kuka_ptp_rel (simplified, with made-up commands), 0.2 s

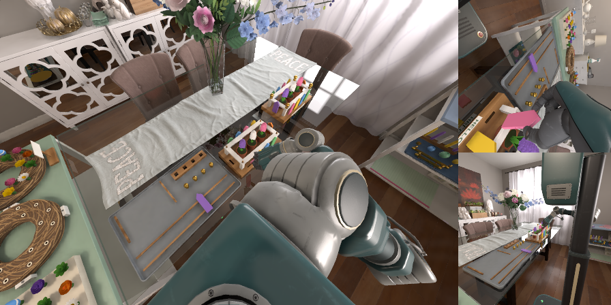R joints -52 16 51 130 86 -78 -126, 210 -350 181, 58 -18 -80, 8 98 -16, 16, tips 15 26 125, 15 70 125, 6 45 63, -10 43 56, -22 42 51. Torso joints 810. Base. Head -46 60. Camera 94 -52 755, 35 -36 -87, -72 -69 0

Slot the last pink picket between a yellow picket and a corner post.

PTP_REL {A1 0.21, A2 -3.69, A3 -1.58, A4 -3.50, A5 0.51, A6 3.40, A7 -9.17}
GRIP(1.7)
